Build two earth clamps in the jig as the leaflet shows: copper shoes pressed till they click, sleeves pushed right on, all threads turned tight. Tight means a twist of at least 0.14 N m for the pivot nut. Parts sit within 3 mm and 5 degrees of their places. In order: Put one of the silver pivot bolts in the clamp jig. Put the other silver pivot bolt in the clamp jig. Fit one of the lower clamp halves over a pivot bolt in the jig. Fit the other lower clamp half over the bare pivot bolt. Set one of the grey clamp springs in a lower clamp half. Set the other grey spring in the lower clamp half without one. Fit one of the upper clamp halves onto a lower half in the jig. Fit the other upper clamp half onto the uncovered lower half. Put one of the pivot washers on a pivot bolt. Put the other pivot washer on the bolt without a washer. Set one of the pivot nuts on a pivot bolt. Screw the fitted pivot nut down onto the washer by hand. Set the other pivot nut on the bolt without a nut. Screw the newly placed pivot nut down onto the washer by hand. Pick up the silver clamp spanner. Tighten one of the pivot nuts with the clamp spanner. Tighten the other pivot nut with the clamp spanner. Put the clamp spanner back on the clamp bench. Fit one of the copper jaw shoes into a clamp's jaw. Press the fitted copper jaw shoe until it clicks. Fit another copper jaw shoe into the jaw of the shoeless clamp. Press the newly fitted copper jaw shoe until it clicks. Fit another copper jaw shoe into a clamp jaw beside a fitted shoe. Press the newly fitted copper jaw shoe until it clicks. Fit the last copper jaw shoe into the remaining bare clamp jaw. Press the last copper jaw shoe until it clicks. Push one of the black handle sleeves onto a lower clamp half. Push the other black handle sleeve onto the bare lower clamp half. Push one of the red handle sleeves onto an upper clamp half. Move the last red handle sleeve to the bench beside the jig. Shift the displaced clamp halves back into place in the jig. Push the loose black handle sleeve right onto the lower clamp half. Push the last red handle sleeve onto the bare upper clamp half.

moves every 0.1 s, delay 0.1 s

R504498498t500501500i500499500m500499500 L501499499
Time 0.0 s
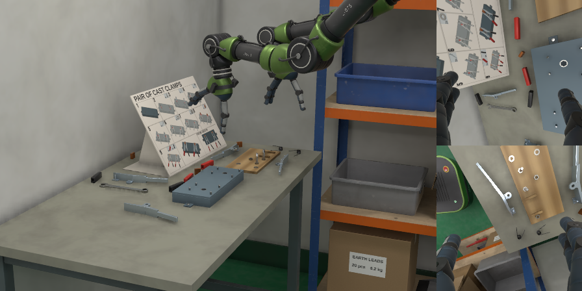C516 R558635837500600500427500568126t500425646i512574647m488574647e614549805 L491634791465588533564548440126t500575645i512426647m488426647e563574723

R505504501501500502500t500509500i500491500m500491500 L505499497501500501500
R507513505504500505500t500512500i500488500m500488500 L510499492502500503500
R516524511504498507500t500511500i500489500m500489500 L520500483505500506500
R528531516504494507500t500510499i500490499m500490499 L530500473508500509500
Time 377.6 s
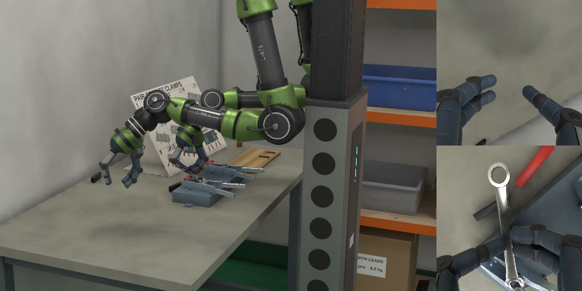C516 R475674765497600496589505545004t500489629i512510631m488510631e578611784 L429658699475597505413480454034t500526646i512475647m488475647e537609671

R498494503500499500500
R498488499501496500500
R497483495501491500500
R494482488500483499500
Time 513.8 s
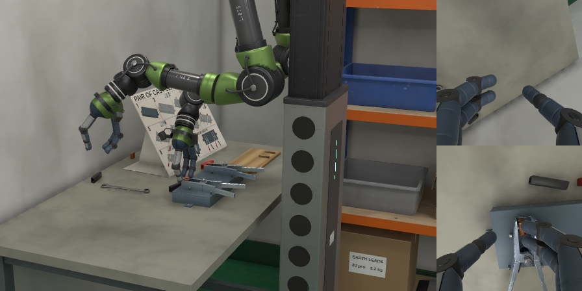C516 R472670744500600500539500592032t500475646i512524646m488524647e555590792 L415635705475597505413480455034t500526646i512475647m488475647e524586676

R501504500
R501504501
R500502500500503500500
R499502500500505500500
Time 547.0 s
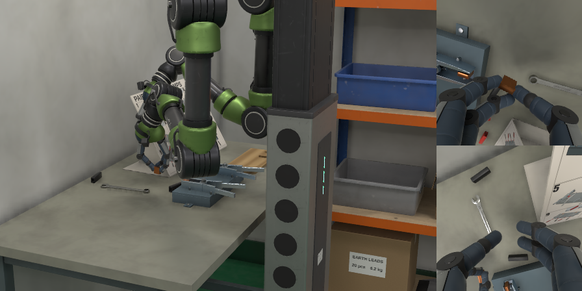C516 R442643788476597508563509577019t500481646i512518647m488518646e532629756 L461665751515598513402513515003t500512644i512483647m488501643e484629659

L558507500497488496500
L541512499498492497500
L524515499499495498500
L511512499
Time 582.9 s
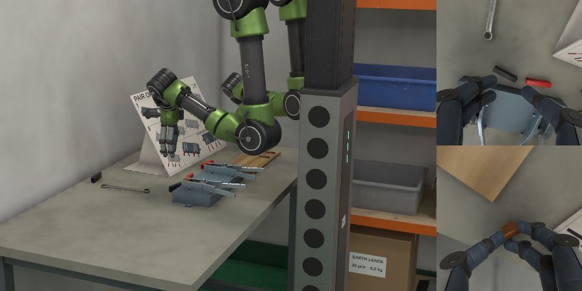C516 R525680885488598516405494468003t500488644i512517647m488499643e569628803 L462658771500600500524500597031t500525645i512476647m488476647e526628708

R500484500
R500489500
hold
hold
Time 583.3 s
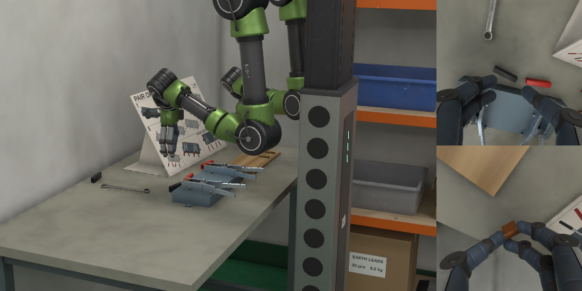C516 R525676885488598516405494468003t500487644i512517647m488499643e569628804 L462658771500600500524500597031t500525645i512476647m488476647e526628708

hold
R498490491500495499500
R494480480499488497500
R488470461498478495500
R483467446497469494500
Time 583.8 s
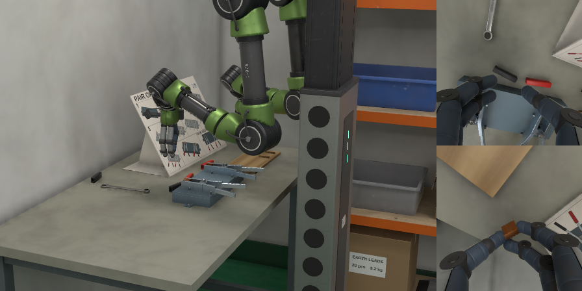C516 R523672881489598515408496461003t500487644i512517647m488499643e572627803 L462658771500600500524500597031t500525645i512476647m488476647e526628708

R480475436497462494500
R478486432496459494500
R478495430495457494500
R477498429494457495500
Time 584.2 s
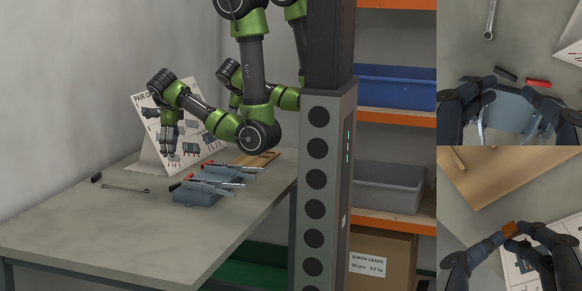C516 R516665860492599507433500426003t500487644i512517647m488499643e585624805 L462658771500600500524500597031t500525645i512476647m488476647e526628708

R477500429494456496500
R477500429493456497500
R477500429493456498500
R477500428492457499500
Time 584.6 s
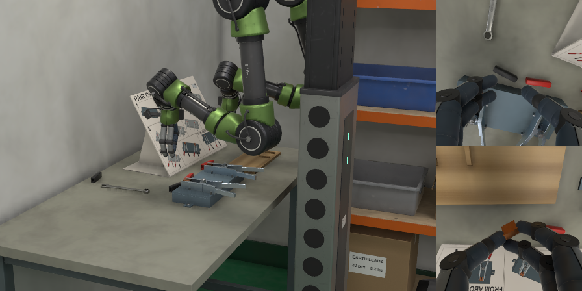C516 R506664833497600497484496401003t500487644i512517647m488499643e590624818 L462658771500600500524500597031t500525645i512476647m488476647e526628708

R476500428492457500500t500507498i500485495
R477501428491457501500
R477500428491457502500
R477501429491458503500
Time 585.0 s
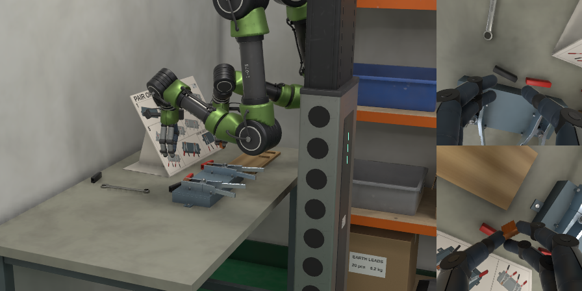C516 R499664812500599489527489404004t500487645i512517647m488499643e583625826 L462658771500600500524500597031t500525645i512476647m488476647e526628708

R478503433491461504500
R481507442492466504500
R487511459494476504500
R493514476496486503500
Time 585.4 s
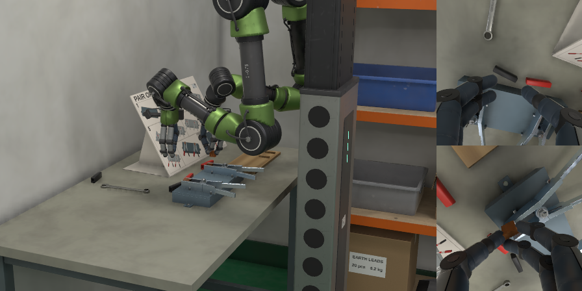C516 R491666789503598480568483429004t500487645i512516647m488499643e575627827 L461658771500600500524500597031t500525645i512476647m488476647e526628708

R497512489
hold
R501502499499500500500
hold
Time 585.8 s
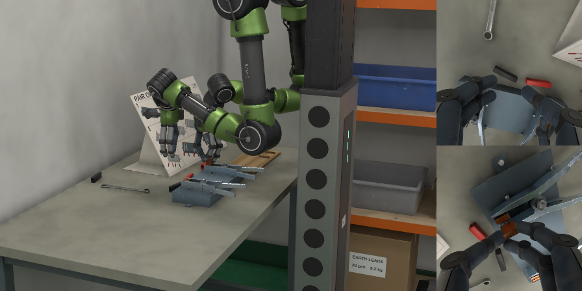C516 R490669787503598479572483433004t500487645i512516647m488499643e575627828 L462658771500600500524500597031t500525645i512476647m488476647e526628708

R501500500
hold
R500500500
R500500501500500501500
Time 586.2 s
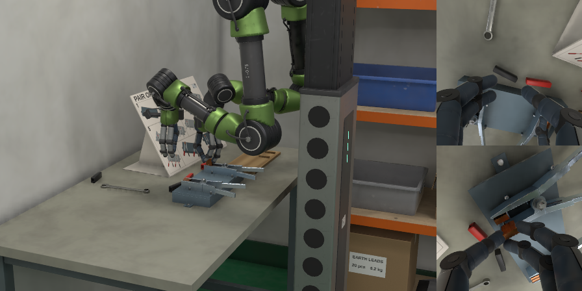C516 R490669787503598478572483433004t500487645i512516647m488499643e575627828 L462658771500600500524500597031t500525645i512476647m488476647e526628708

R499501502499501502500
R499501503499501503500t500509497i500485494m500499500
R500501502499501503500
R500501501
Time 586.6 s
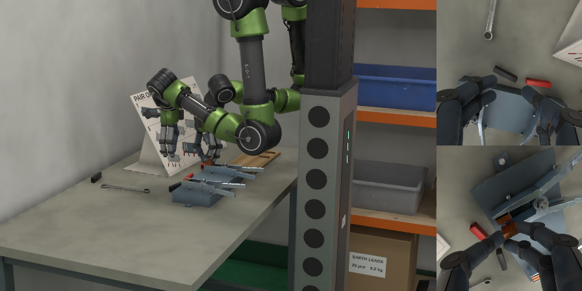C516 R490670787501597478572484432003t500487645i512517647m488498643e577627828 L462658771500600500524500597031t500525645i512476647m488476647e526628708

hold
R501501500
R501502500
R501502500
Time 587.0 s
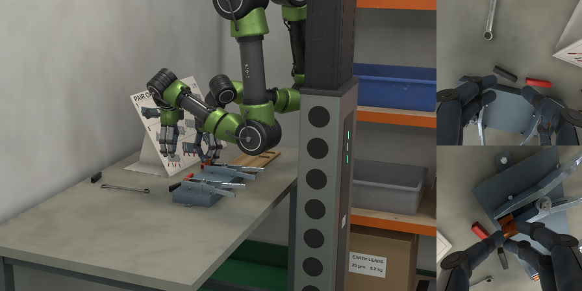C516 R490670788500597477572484432003t500487645i512516647m488498643e578627828 L462658771500600500524500597031t500525645i512476647m488476647e526628708

R501502500
R501502500
R501502500
hold
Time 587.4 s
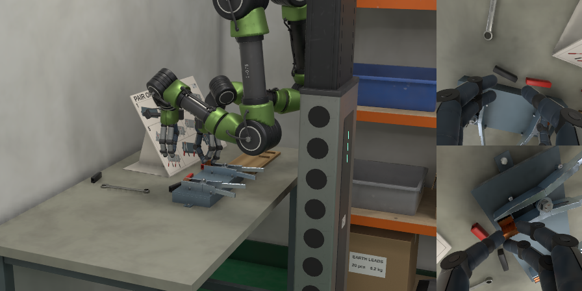C516 R490671788500597477572484432003t500487645i512516647m488498643e578627829 L462658771500600500524500597031t500525645i512476647m488476647e526628708

hold
hold
Rt500506498i500488496
Rt500502499i500496499
Rt500499500i500501500m500501500
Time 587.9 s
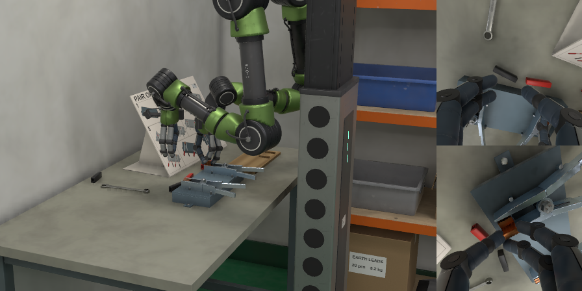C516 R490671788500597477572484432004t500486645i512517647m488498643e578627829 L462658771500600500524500597031t500525645i512476647m488476647e526628708

Rt500498500i500502500m500503500
Rt500497500i500503500m500504501
Rt500496500i500504500m500505501
Rt500490500i500509499m500520502
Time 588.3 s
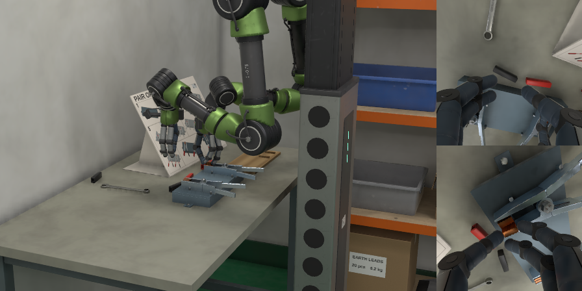C516 R490671788500597477572484432012t500482645i512521647m488503643e578627829 L462658771500600500524500597031t500525645i512476647m488476647e526628708

Rt500492500i500505499m500520502
Ri500502499m500517502
Ri500499500m500509502
R500499499m500505501 L500500499500499500500
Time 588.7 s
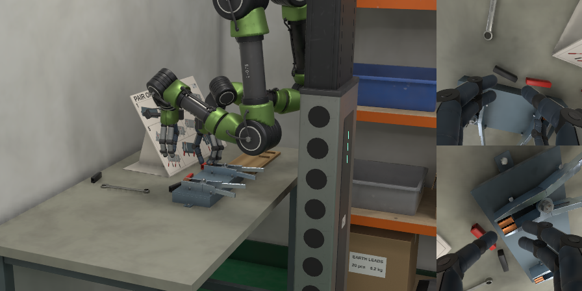C516 R490671788500597477572484432030t500475645i512525646m488521646e578627829 L462658771500600500524500597031t500525645i512476647m488476647e526628708

R500493499500502500500 L497500494500497500500
R501487499500505499500 L491500488500494500500
R501487500500515498500 L483500478500489500500
R501490500499527497500 L476499470500486500500
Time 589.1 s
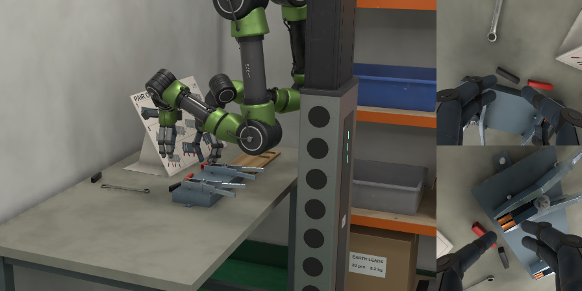C516 R490668788499597477567484428031t500475645i512524647m488524646e576627828 L459658767500600500518500598031t500525645i512476647m488476647e527628709

R501494501497540497500 L477499470500486500500
R502495501493548499500 L482499477500489500500
R503495502489553501500 L490500487
R504495502486554504500 L496500494500497501500
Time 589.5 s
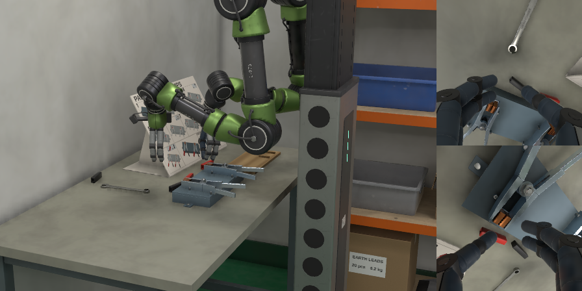C516 R490666788488596473523476406032t500475645i512524647m488524646e574627827 L452658759501600500504499600031t500525645i512476647m488476647e527628711

R504495502482554504500
R505496502479554504500
R504496501476554502500
R504497500475554500500
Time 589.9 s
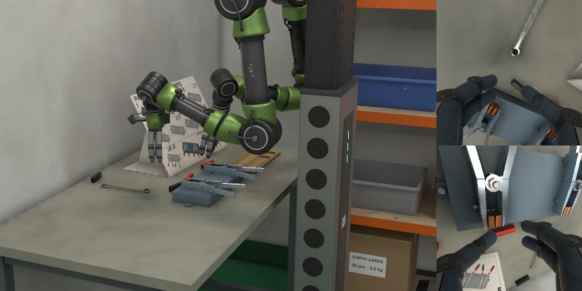C516 R491665788461586467459452422032t500475645i512524647m488524646e580626829 L451658759500600500503500600031t500525645i512476647m488476647e527628711

R503498499475554496500
R503499499475554492500
R502500498475554487500
R501501498476554484500
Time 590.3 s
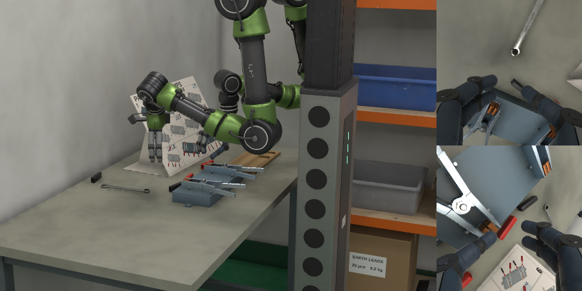C516 R491664788449581471424442470032t500475645i512524647m488524646e586625828 L451658759500600500503500600031t500525645i512476647m488476647e527628711

R501502497477553480500
R500502497479553477500
R500503498482553474500
R499503498485552472500
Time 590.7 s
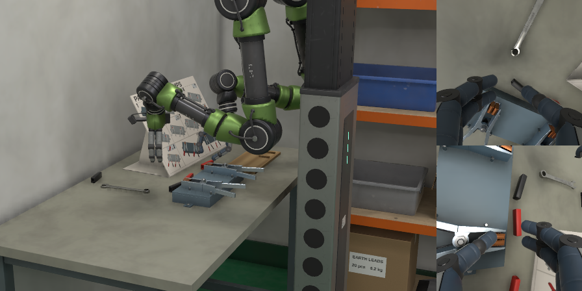C516 R491665787457588482416468544032t500475645i512524647m488524646e584625824 L451658759500600500504500600031t500525645i512476647m488476647e527628711

R499503499488552472500
R499502499491553472500
R499502499494554473500
R499502499496554475500
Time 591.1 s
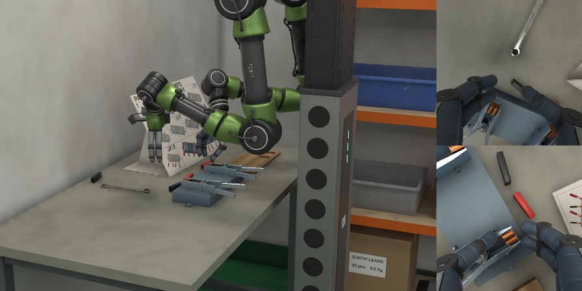C516 R491666787476597491447494585032t500475645i512524647m488524646e578627821 L451658759500600500504500600031t500525645i512476647m488476647e527628711

R499502500498554478500
R500502500499554482500
R501501500500553487500
R501501499501549492500
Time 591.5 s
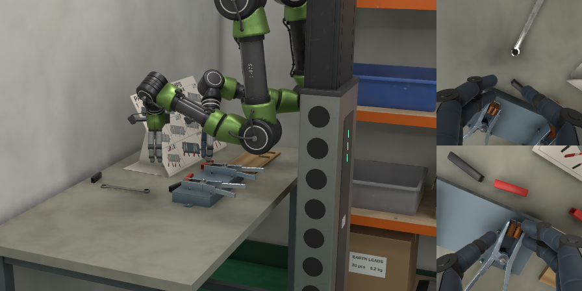C516 R490667787496600498508502600032t500475645i512524647m488524646e577627821 L451658759500600500504500600031t500525645i512476647m488476647e527628711

R501501499501538496500
R501502499501525498500
R501502500500513500500
R501501500500506500500
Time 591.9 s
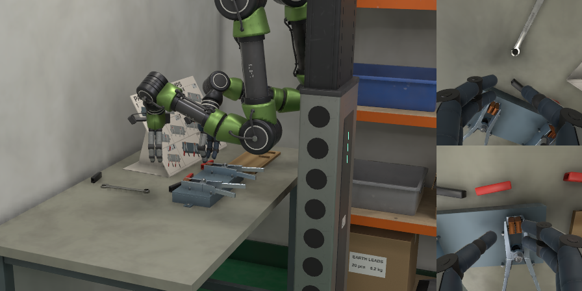C516 R491668787500600500542500591032t500475645i512524647m488524646e581626823 L451658759500600500504500600031t500525645i512476647m488476647e527628711

hold
hold
hold
R500501498
R499502495501499501500
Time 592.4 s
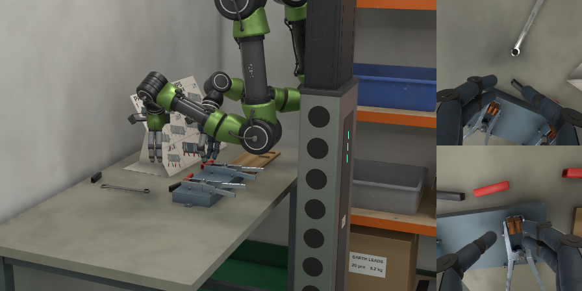C516 R491668787500600500544500590032t500475645i512524647m488524646e581626824 L451658759500600500504500600031t500525645i512476647m488476647e527628711

R497503491501498501500
R495504488
R495504488500498500500
R496503491
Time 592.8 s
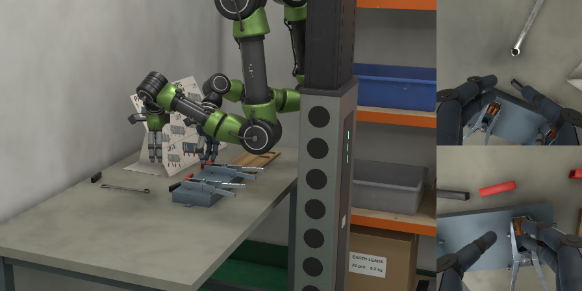C516 R489669784500600501542499591032t500475645i512524647m488524646e578627824 L451658759500600500504500600031t500525645i512476647m488476647e527628711

R498503495500499500500
R500504498
R501504499
R501503500500499500500
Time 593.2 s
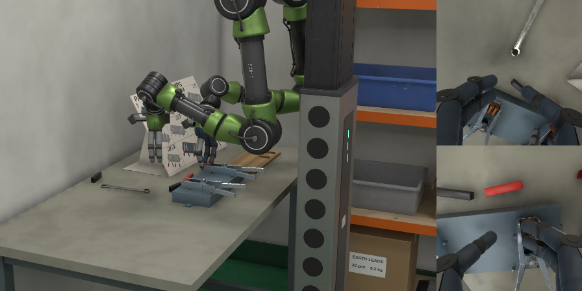C516 R488671782500600501542499591032t500475645i512524647m488524646e577627824 L451658759500600500504500600031t500525645i512476647m488476647e527628711

R502502499500496500500
R502502499500492500500
R502503499
R502504500
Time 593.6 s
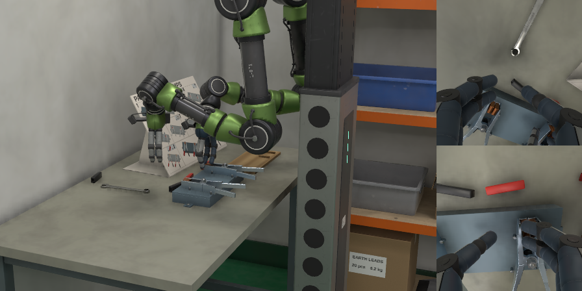C516 R489671782500600501536499593031t500475645i512524646m488523646e576627824 L451658759500600500504500600031t500525645i512476647m488476647e527628711

R501506500m500501501
R501508500
R501510500i500501501
R501511500m500502502
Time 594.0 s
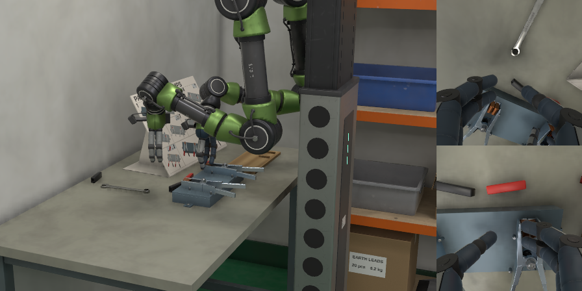C516 R489671782500600501535499594031t500475645i512524646m488523646e576627824 L452658759500600500504500600031t500525645i512476647m488476647e528628711

R501512500
R501514500499501500500
hold
R501515500i500501502m500502503
hold
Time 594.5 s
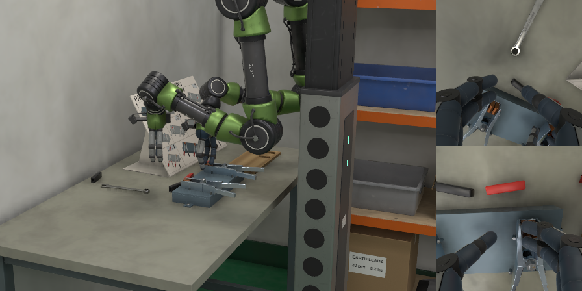C516 R489672782500600502536498593031t500475645i512524645m488523645e576627824 L452658759500600500504500600031t500525645i512476647m488476647e528628711

Rm500503503
Ri500501503m500503504
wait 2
R501512500i500502503
R501509500m500504504
R501504500i500502503
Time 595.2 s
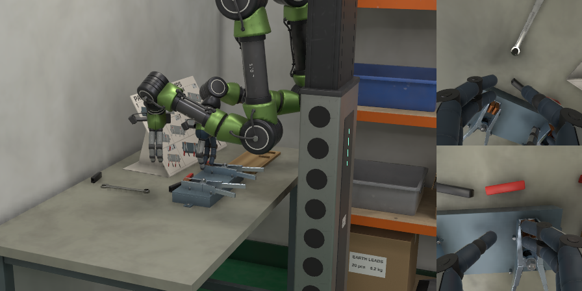C516 R489671782500600503536497593031t500475645i512524646m488523646e576627824 L452658759500600500504500600031t500525645i512476647m488476647e528628711

R501499501
R501496502
R502494503498502501500
R504492508499504501500i500501500
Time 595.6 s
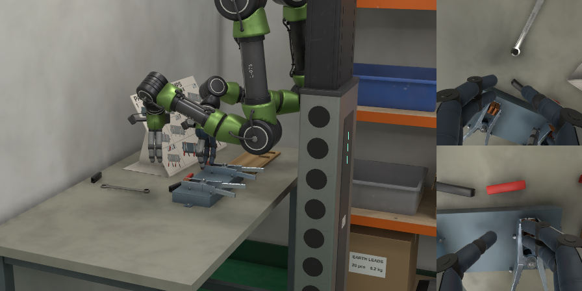C516 R489670782500600501536499593033t500475645i512525649m488526649e576627824 L451658758500600500504500600031t500525645i512476647m488476647e527628711

R506492512499506500500i500499498m500499498
R506495514500506500500m500498498
R505497511500505500500m500498497
R503499507
